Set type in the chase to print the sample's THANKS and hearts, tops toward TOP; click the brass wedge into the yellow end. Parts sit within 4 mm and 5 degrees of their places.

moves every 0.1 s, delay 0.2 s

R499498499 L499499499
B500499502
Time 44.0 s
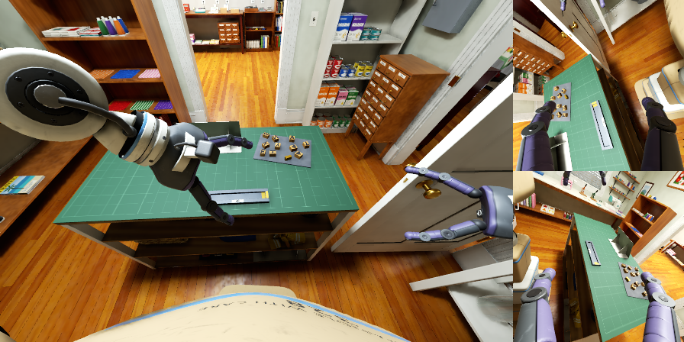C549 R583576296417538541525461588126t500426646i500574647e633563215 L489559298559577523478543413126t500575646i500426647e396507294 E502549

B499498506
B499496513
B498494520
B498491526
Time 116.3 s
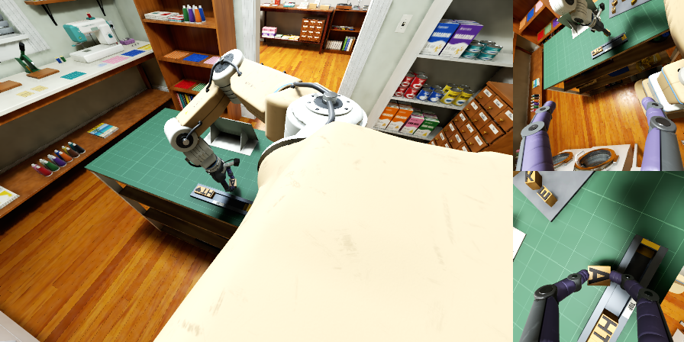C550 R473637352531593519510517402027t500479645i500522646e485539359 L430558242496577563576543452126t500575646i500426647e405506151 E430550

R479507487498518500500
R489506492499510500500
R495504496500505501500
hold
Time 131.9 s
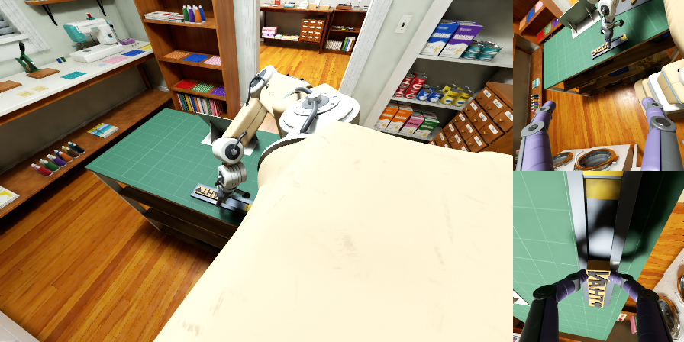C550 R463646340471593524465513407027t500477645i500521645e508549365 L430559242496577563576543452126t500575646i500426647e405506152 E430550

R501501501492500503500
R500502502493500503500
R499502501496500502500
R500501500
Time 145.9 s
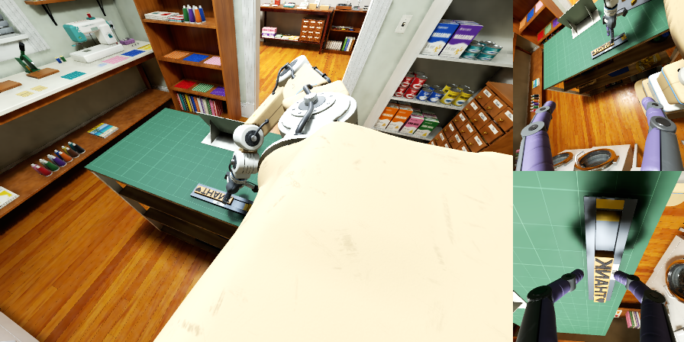C550 R472639341468593516466504406045t500469646i500531647e527543367 L430558242496577563576543452126t500575646i500426647e405506152 E430550

R536498547513487484500
R540499552511486483500
R542499554508485482500
R543499556506484483500
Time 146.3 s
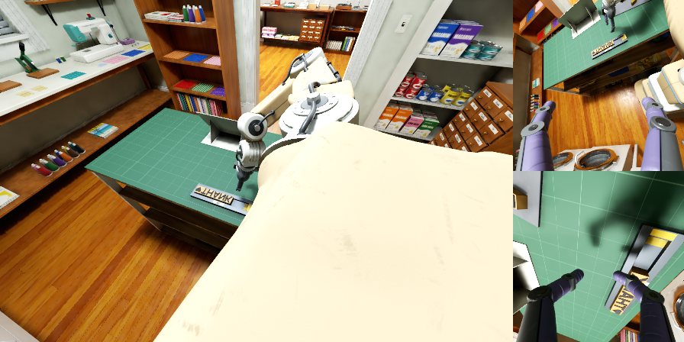C550 R484636357480594527483524404044t500469646i500530647e535539366 L430558242496577563576543452126t500575646i500426647e405506152 E430550

R543498556504484484500
R543498555503484484500
R542498555502484482500
R542498556499484480500
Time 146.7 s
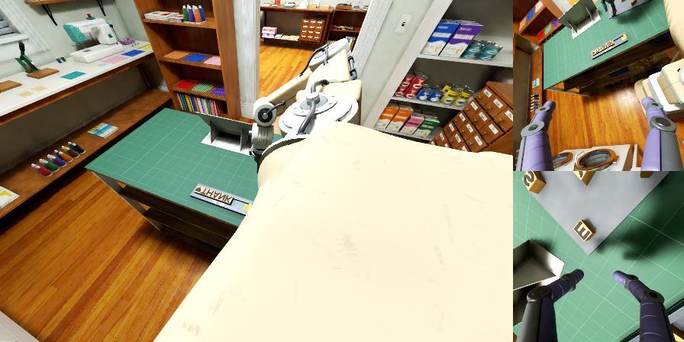C550 R502637381496594533512533406044t500469646i500530647e546534363 L430558242496577563576543452126t500575646i500426647e405506151 E430550

R541499555496485479500
R539500552493486480500
R536504546491488482500
R529507538491490487500
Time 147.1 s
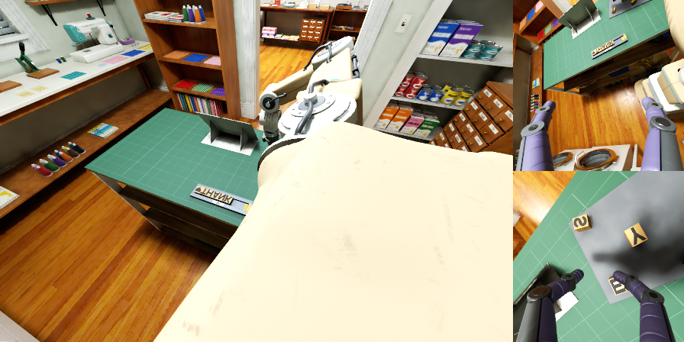C550 R519637405514594532540524412044t500469646i500530647e546534364 L429558242496577563576543452126t500575646i500426647e405506151 E430550

R521508528493492491500e463518506
R513507518496494495500
R506503509499497497500
R504503503
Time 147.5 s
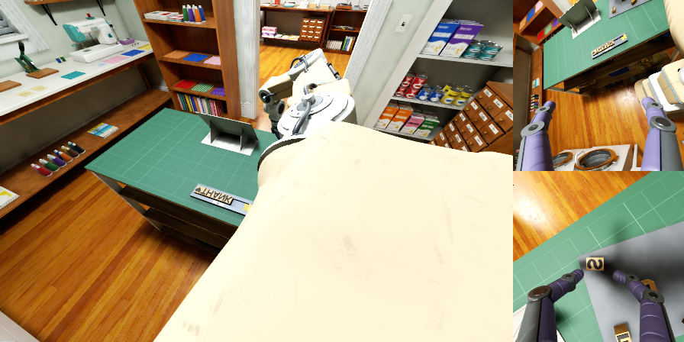C550 R533640421528594522556503417044t500469646i500530647e532541366 L430558242496577563576543452126t500575646i500426647e405506151 E430550

hold
hold
R500498498
hold
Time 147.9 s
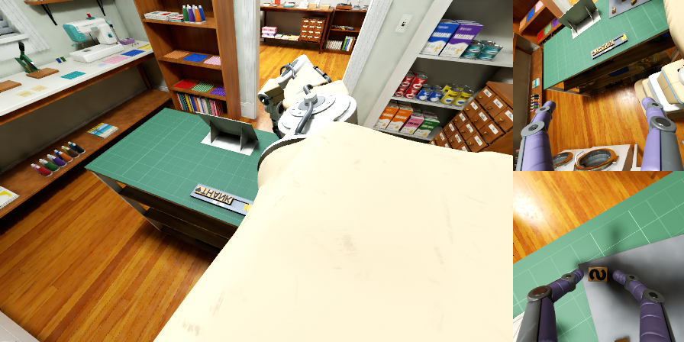C550 R535642424530593521558500418044t500469646i500530647e528544367 L430558241496577563576543452126t500575646i500426647e405506151 E430550

hold
hold
hold
R500498498
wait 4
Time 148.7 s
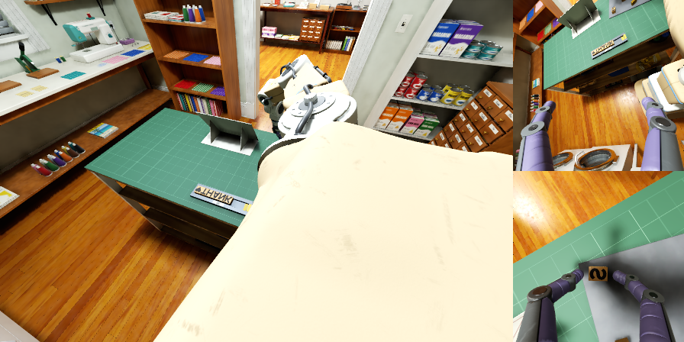C550 R534642424530593521558500418044t500469646i500530647e528544367 L430558242496577563576543452126t500575646i500426647e405506151 E430550

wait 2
R500501498
R500504498
R501509498
R501511498
R501510498
R501506498
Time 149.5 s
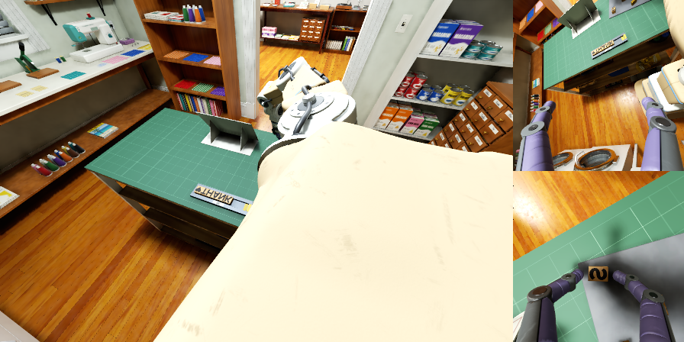C550 R534644424530593521558500418044t500469646i500530647e526545367 L430558242496577563576543452126t500575646i500426647e405506151 E430550

R500502498
hold
hold
Rt500505500i500494500
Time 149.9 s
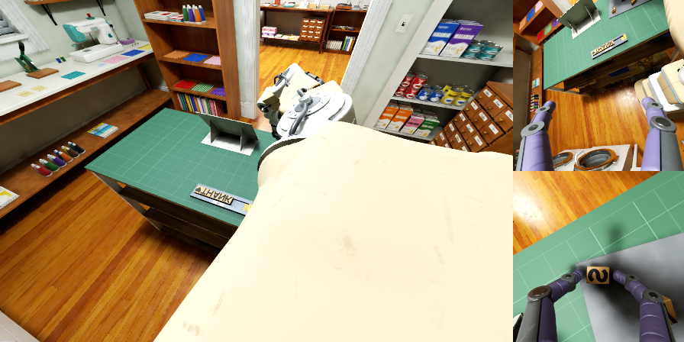C550 R534648423530593521558500418044t500469646i500530647e524548366 L430558242496577563576543452126t500575646i500426647e405506151 E430550

Rt500511500i500488500
Rt500508500i500492500
Rt500507498i500489497
Rt500515494i500476490
Rt500524489i500463481
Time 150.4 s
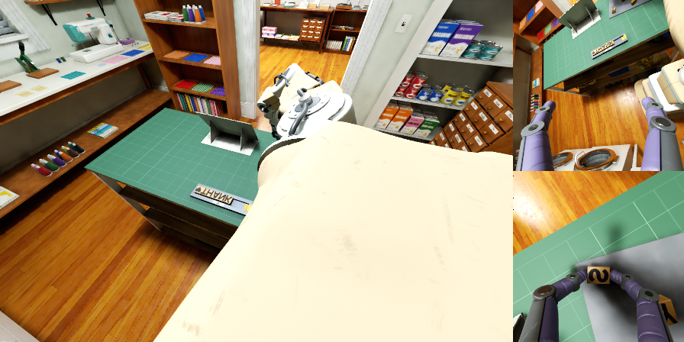C550 R534648423530593521558500418031t500476646i500524647e524548366 L430558242496577563576543452126t500575646i500426647e405506151 E430550

Rt500525489i500463481
Rt500526489i500463481
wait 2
R501494498
R501490498
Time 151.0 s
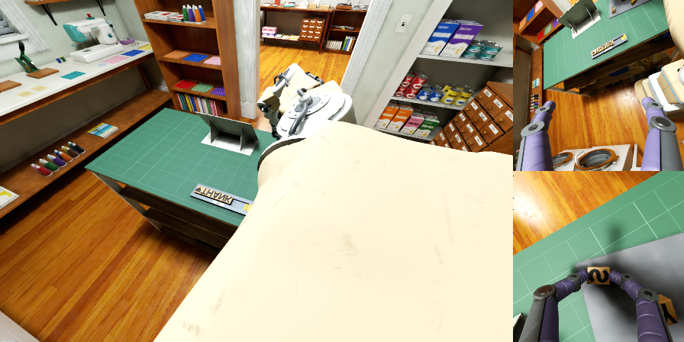C550 R534648423530593521558500418027t500478645i500522646e524548366 L430558242496577563576543452126t500575646i500426647e405506151 E430550

R500483497
R498477495500501500500
R494475489500503500500
R489478481500506500500
